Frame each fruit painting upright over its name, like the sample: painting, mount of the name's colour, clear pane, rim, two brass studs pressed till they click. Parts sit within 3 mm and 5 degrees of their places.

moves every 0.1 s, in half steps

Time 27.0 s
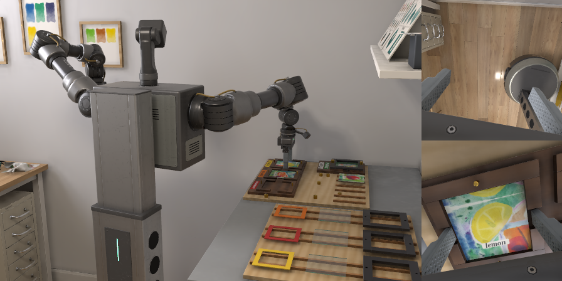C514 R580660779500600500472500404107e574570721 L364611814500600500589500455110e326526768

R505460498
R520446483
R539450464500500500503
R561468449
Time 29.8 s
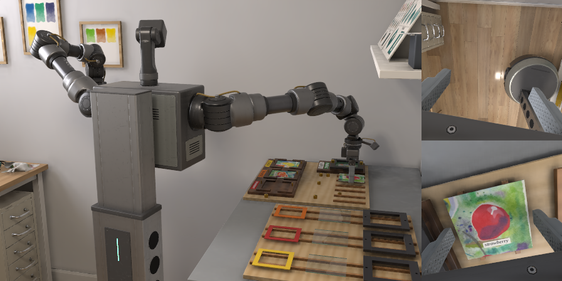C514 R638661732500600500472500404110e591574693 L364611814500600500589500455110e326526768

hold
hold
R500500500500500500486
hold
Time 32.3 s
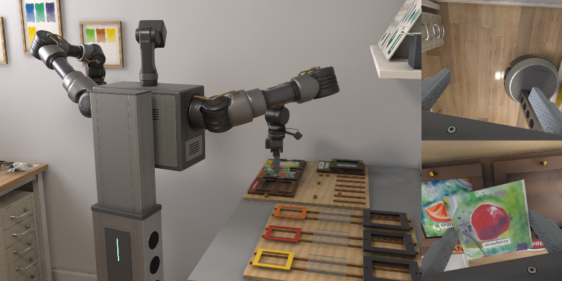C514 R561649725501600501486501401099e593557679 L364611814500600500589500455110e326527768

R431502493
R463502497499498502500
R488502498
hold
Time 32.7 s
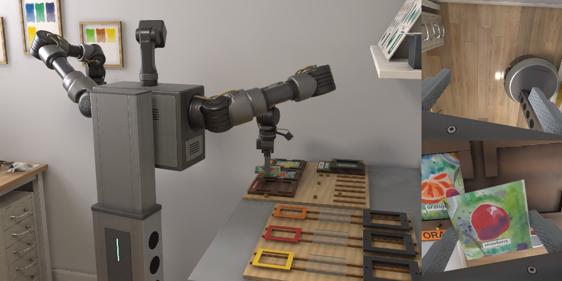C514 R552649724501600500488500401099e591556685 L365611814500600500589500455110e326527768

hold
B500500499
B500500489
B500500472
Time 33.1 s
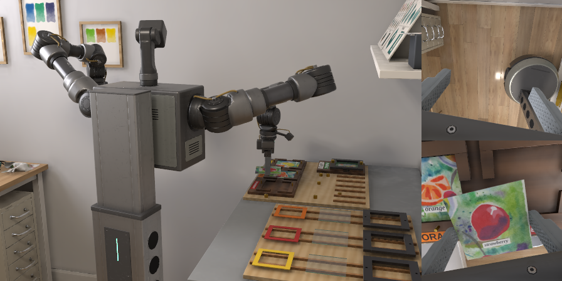C514 R552649721501600500486500401099e591556683 L367612816500600500588500453110e327527769

B500500455
R505502496 L507498499 B500500450
B500500456
B500500473
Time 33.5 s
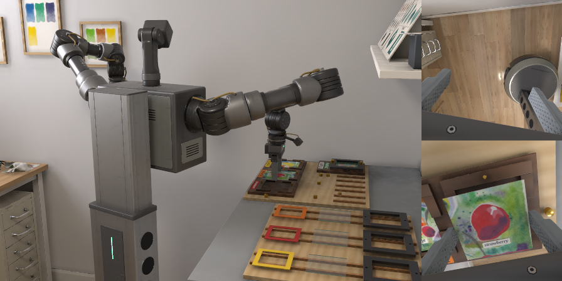C514 R559650705500600500472500404099e592557662 L388611824500600500581500442110e341526783

R496498503 L495500502
R494496506 L490502502
hold
R500500500
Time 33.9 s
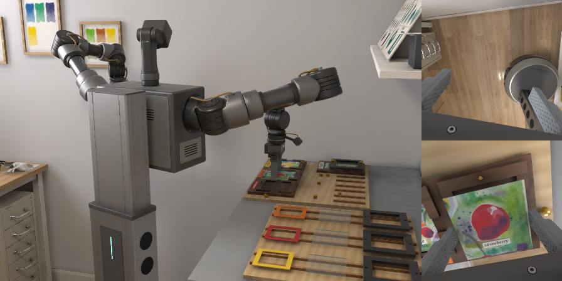C514 R558649705501600500472500404099e591556660 L387612824500600500581500441110e343527784

hold
hold
hold
hold
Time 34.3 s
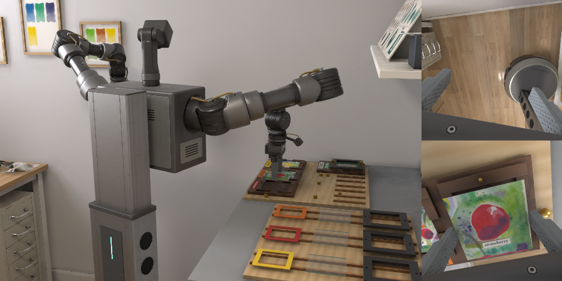C514 R558649705500600500472500404099e591556660 L388611824500600500581500441110e343527784

hold
hold
R501532503505500503500
R499556506511500506500
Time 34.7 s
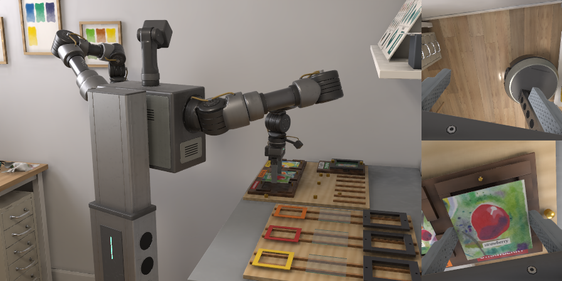C514 R558653705499600502472502404099e592558660 L388612824500600500581500441110e343527784

R498546504
R500520500
R501504498
R503500499
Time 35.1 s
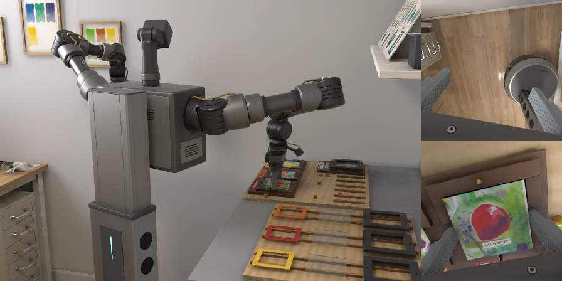C514 R558658706498600505472504404099e593564658 L388611824500600500581500441110e343527784

R503502499499500497500
R501502498498500495500
R499502497
R499502497499500497500
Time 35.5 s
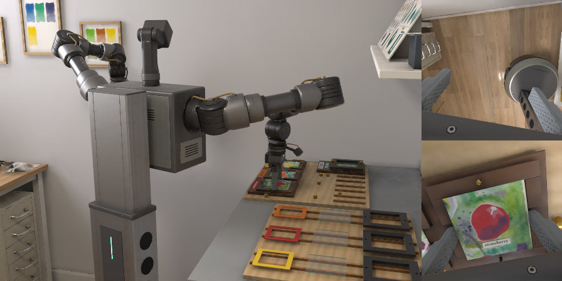C514 R559658705501600504472504404099e593564660 L388612824500600500581500441110e343527784

R499504497496500498500
R499504497495500502500
R500508500495500502500
R500510500496500500500
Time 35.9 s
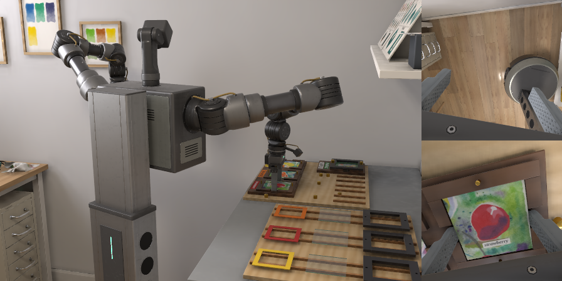C514 R558659705500600501472501404099e593564662 L388612824500600500581500441110e343527784

R500508500
hold
hold
R500502500500500500510
R500502500500500500508
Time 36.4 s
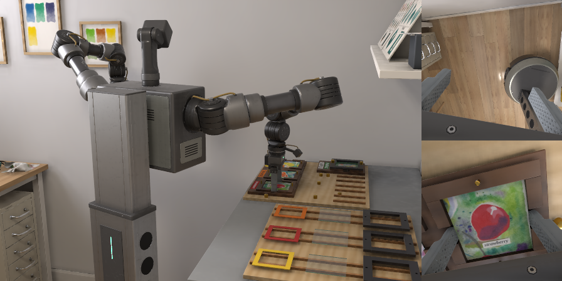C514 R558660705501600500472500404099e593564663 L388611824500600500581500441110e343527784

hold
hold
hold
hold
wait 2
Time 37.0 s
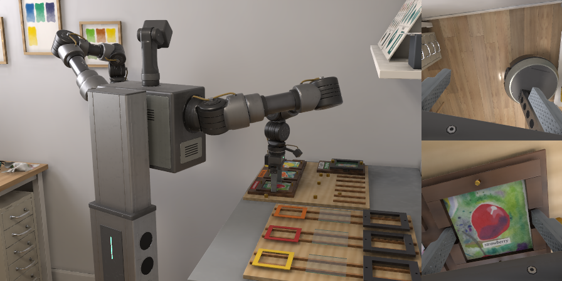C514 R558660705501600500472500404107e593564663 L388611824500600500581500441110e343527784

R500474500500498500500
R505448496500490500500
R520442475500468500500e499462445
R538458450500444500503e502476415
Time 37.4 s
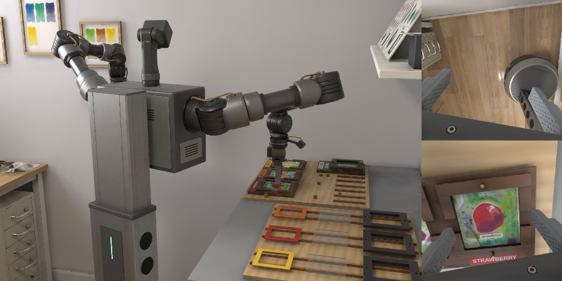C514 R561651702501600500488500401107e592559658 L388612824500600500581500441110e343527784

R548478435500432500500
R550494431499432502500
R540500442499444502500
R527500458500458500500
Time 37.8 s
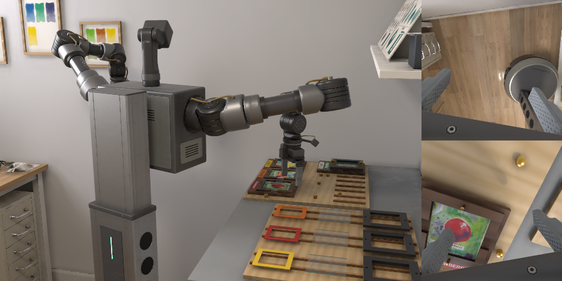C514 R571649689500600500532501405110e592561637 L388611824500600500581500441110e343527784

R512500477499476497500
hold
R500500500500498500500
hold
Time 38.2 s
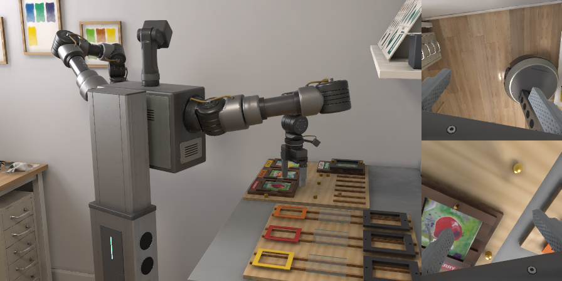C514 R572649687500600500539500408110e592563633 L388612824500600500581500441110e343527784

hold
hold
B500500493
B500500482
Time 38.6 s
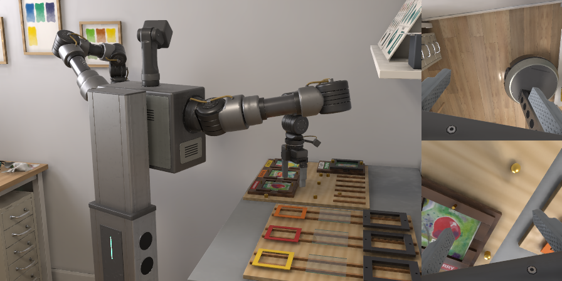C514 R572649685500600500538500408110e592563632 L390612825500600500580500440110e343527784

B500500468
R502502496 L504498500 B500500456
R502502496500502500500 L505498498 B500500446
R502500496 B500500438
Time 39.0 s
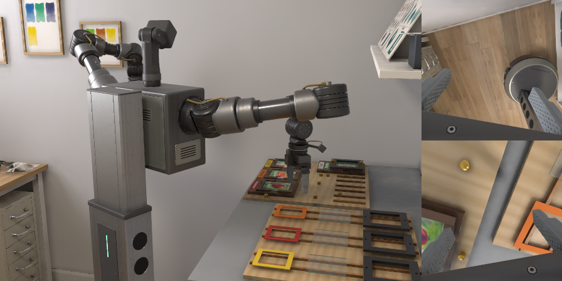C514 R572649666500600500524500403110e586563613 L412611830500600500571500430110e358527795

B500500431
L500500500 B500500426
R498500499 B500500423
B500500423
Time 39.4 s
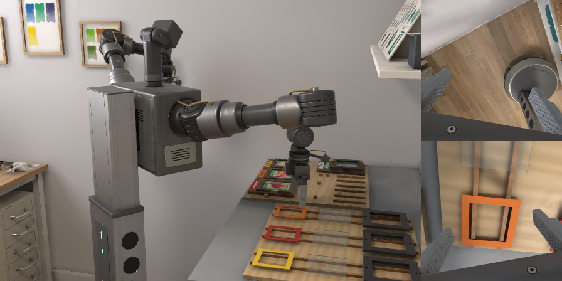C514 R567649636500600500502500400110e569563582 L447612832500600500554500416110e386527809

B500500425
B500500430
B500500436
B500500444
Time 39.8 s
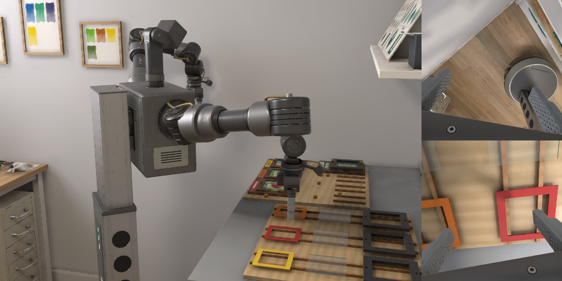C514 R558649613500600500484500401110e547563556 L476611827500600500538500407110e417526817

B500500455
B500500467
R501498503 L497500501 B500500479
L496500503
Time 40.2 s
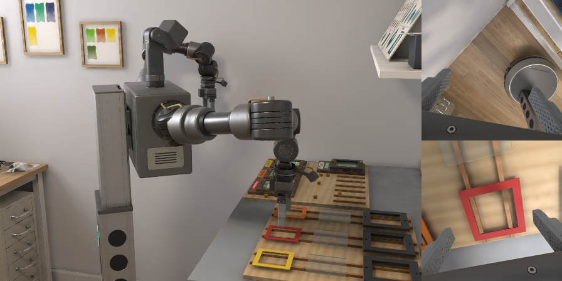C514 R551649600500600500473500404110e534563545 L493611821500600500527500404110e432526818

R501500503
R501500503
hold
L500500500
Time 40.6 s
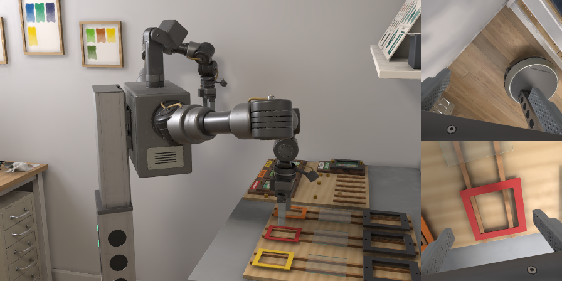C514 R551649600500600500473500404110e534563545 L493611822500600500527500404110e432527818

hold
hold
hold
R496526495500502500500
R493550492
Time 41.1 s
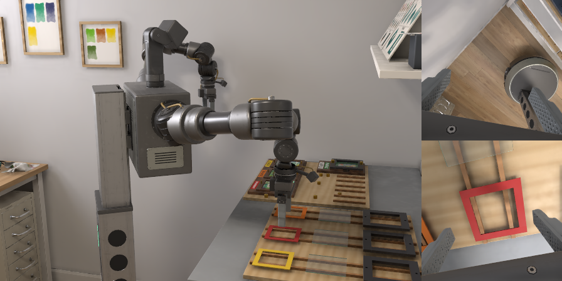C514 R551651600500600500473500404110e534564545 L492612822500600500527500404110e432527818

R496550491500502500500
R498536495
R498526499
R499518502
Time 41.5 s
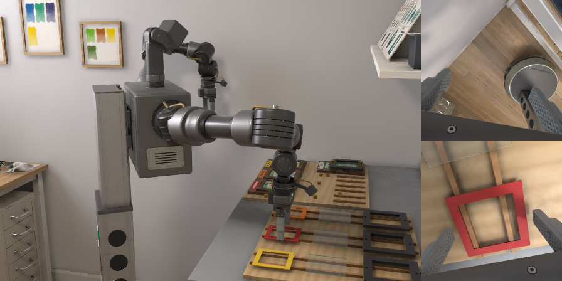C514 R551660599500600500472500404110e535568545 L493611822500600500527500404110e432527818

R499510502
R500506500
hold
hold
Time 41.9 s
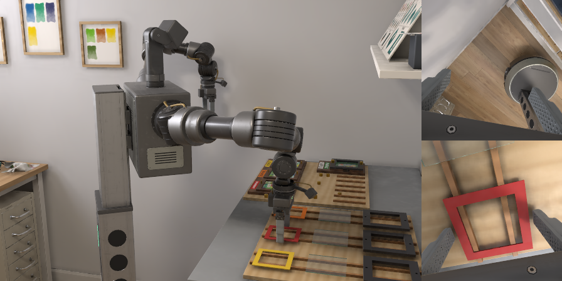C514 R551661599500600500472500404110e536569545 L492611822500600500527500404110e432527818

R500498500500500500486
hold
hold
hold
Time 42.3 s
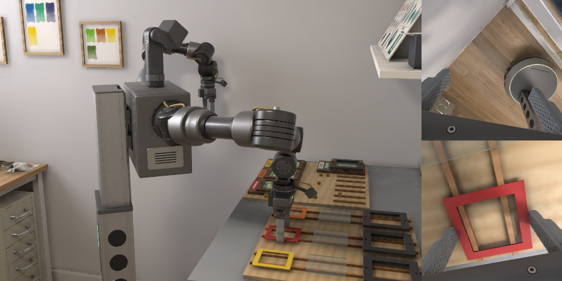C514 R551661599500600500472500404099e536569545 L492612822500600500527500404110e432527818

hold
hold
R499478502500500500496
R502454510
R505442539e521456529
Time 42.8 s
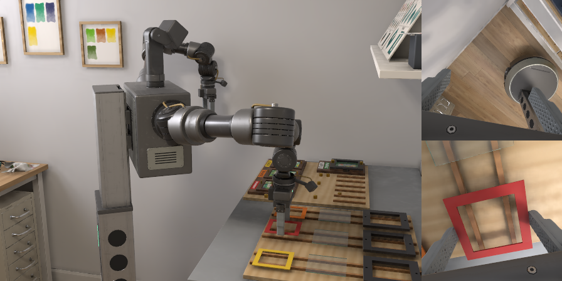C514 R551655601501600500472500404099e535567545 L492611822500600500527500404110e432527818

R509446568
R512466592
R515488605
R515500609
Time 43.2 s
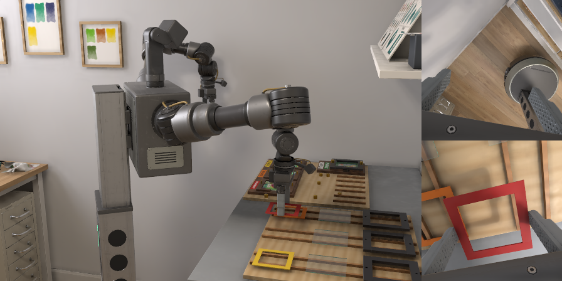C514 R553649618501600499472499404099e548558562 L492612822500600500527500404110e432527818

R511502608e558482610
R509500607e548482611
R508500608
R509500611
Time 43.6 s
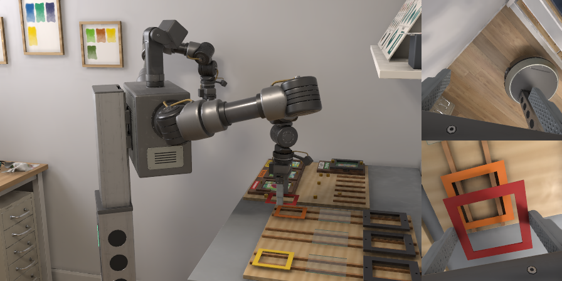C514 R555649641500600499472499404099e559555586 L492611822500600500527500404110e432527818

R510500609
R508500608
R507498608e510496605
R505498607e503496606
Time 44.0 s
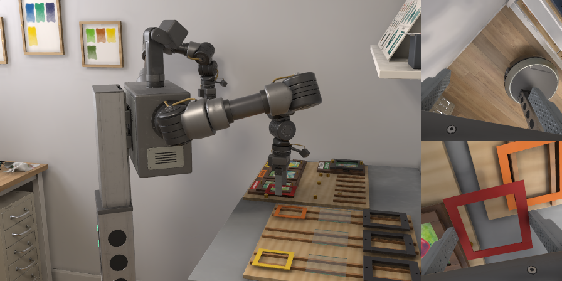C514 R557649665500600499472500404099e563555610 L493612822500600500527500404110e432527818

R505498607e498500603
R505500611e493506603
R506500609e487506602
R505500607e482508599
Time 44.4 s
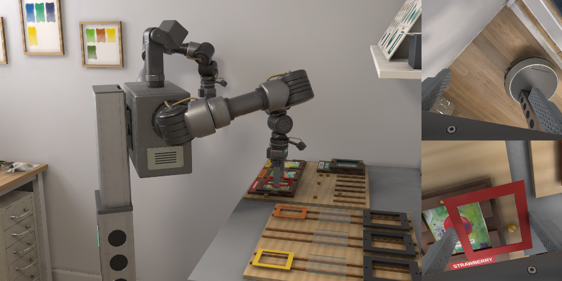C514 R559649691500600499472499404099e562556632 L493611822500600500527500404110e432527818

R503504601e478510593
R501518575
R502530544
R502524517
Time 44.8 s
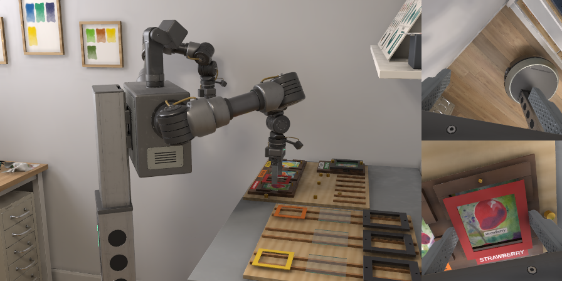C514 R559653705500600500472500404099e558559648 L492612822500600500527500404110e432527818

hold
hold
hold
hold
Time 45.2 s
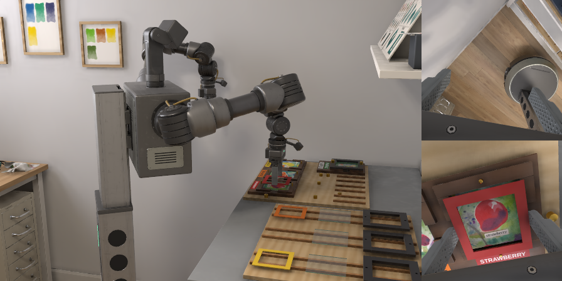C514 R559654705500600500472500404099e558560649 L492611822500600500527500404110e432527818

hold
R500514500505500503500
R497524501511500506500
R497522501
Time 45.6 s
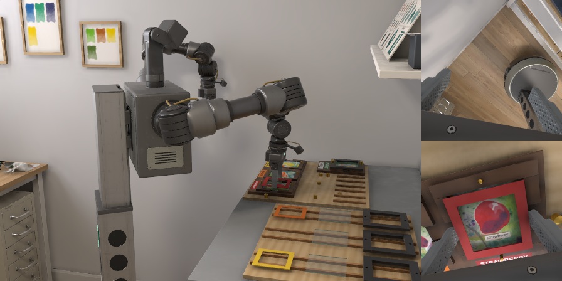C514 R559657706498600504472504404099e559563646 L492612822500600500527500404110e432527818

R500510500
R503504499
R503502499
R503502499500500496500
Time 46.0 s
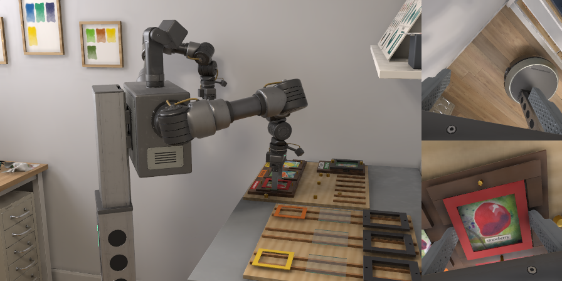C514 R559658706498600504472504404099e560564646 L492612822500600500527500404110e432527818

R501502498499500493500
R500502496
R500502496
R500504496496500500500
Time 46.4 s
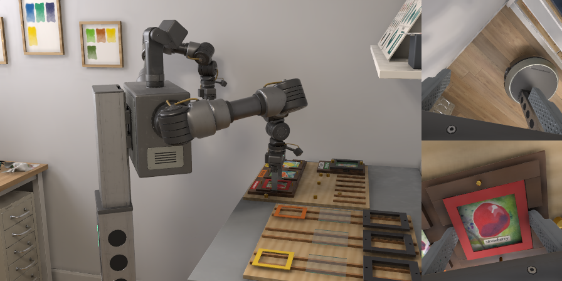C514 R559658705501600504472504404099e560564646 L492612822500600500527500404110e432527818

R501506498493500501500
R500506500495500502500
R500506500497500501500
R500506500
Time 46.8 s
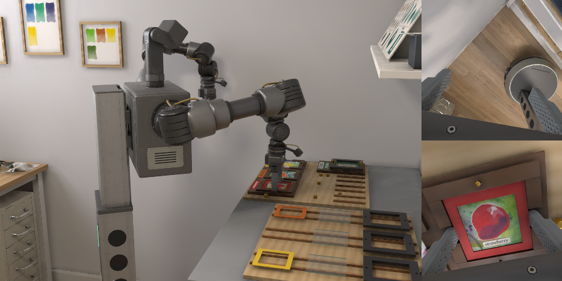C514 R559659705500600500472500404099e559565649 L492612822500600500527500404110e432527818

hold
R500502500500500500500
hold
R500502500500500500510
R500502500500500500508
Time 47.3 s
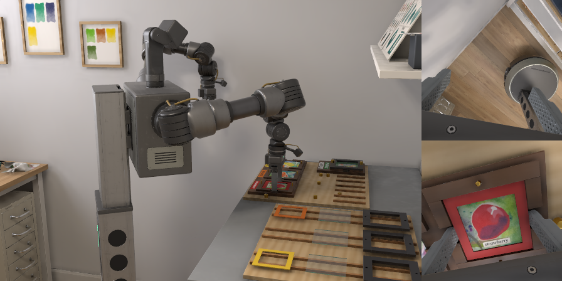C514 R559659705500600500472500404103e559565649 L492612822500600500527500404110e432527818

hold
hold
hold
hold
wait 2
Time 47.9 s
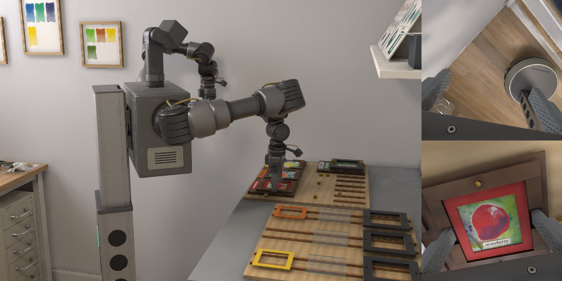C514 R559660705500600500472500404107e559565649 L492611822500600500527500404110e432527818

R501470498
R501444489
R504444450
R507462404500500500503e519462408
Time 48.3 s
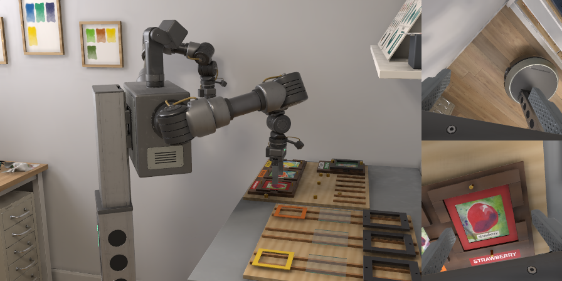C514 R559650698501600500472500404107e559559644 L492612822500600500527500404110e432527818

R513482378
R513494369
R512500366
R510500370
